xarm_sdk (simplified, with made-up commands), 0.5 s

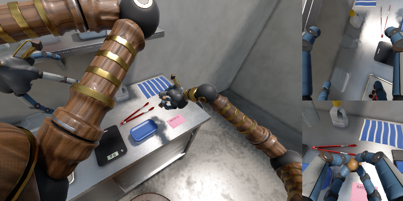R 652 81 210, 41 65 -64, 36 -76 -54, 26, tips 0 -21 178, 23 0 179, 0 24 179, -23 0 178. L 390 498 430, 62 9 -78, 20 -98 4, 195, tips 0 110 179, 110 0 179, 0 -110 179, -110 0 179. Camera 115 21 725, 68 18 -71, 26 -97 0
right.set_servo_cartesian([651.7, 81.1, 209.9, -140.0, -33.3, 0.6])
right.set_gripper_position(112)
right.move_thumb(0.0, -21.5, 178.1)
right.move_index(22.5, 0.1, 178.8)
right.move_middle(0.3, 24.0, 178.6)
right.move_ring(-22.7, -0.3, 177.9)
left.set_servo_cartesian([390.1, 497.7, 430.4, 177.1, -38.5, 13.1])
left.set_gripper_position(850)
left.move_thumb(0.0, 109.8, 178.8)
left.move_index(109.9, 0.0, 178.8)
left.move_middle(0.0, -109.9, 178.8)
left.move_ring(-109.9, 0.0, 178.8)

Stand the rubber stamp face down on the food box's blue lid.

right.set_servo_cartesian([547.6, 133.3, 188.5, -140.1, -33.0, 5.5])
right.set_gripper_position(47)
right.move_thumb(0.0, -11.5, 173.1)
right.move_index(5.5, 0.1, 169.8)
right.move_middle(2.2, 8.1, 170.7)
right.move_ring(-9.7, -0.3, 170.9)
left.set_servo_cartesian([389.8, 497.8, 430.2, 177.1, -38.5, 13.1])
